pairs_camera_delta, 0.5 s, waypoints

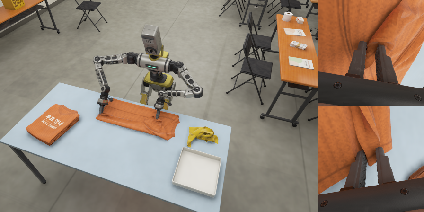R -506 56 1888, -22 97 10, -24 5 -97, 17. L -13 94 1848, -19 95 23, -27 18 -95, 16. Base. Camera 1430, 1 -69 -72

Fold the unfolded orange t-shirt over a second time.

R: position x=+10 y=-22 z=+21 rotation rx=+4.6 ry=+1.1 rz=-1.0 grip=+3 | L: position x=+15 y=-22 z=+21 rotation rx=+7.8 ry=+2.1 rz=-2.0 grip=+3 | base forward=+0 left=+0 turn_left=+0.0
